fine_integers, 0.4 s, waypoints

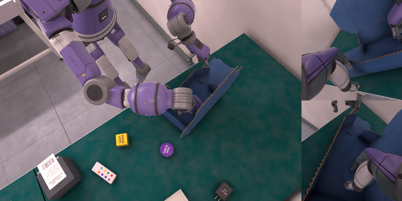R 572 -61 24, -7 -29 -95, 24 92 -30, 20, tips 15 21 125, 15 70 125, 6 43 74, -10 40 66. L 477 144 55, 3 -2 -100, -95 -31 -2, 27, tips 15 -18 124, 15 -75 125, 7 -44 74, -10 -40 66. Base. Camera 709 -308 830, -33 21 -92, 73 68 -10
57159,-6105,2408,-3809,-30489,4738,2039,1518,2121,12465,1538,6993,12503,594,4328,7431,-979,4031,6585,47692,14353,5482,-25417,18422,-605,2661,1509,-1764,12427,1512,-7488,12536,651,-4363,7441,-986,-4024,6608,0,0,0

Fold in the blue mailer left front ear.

57072,-6299,1541,-3780,-30403,4961,3106,1529,2059,12466,1293,9152,12559,587,4336,7432,-977,4031,6593,50719,11248,5729,-25834,18045,-270,2739,1522,-1711,12429,1511,-7691,12536,651,-4365,7453,-985,-4024,6618,-15,-9,3
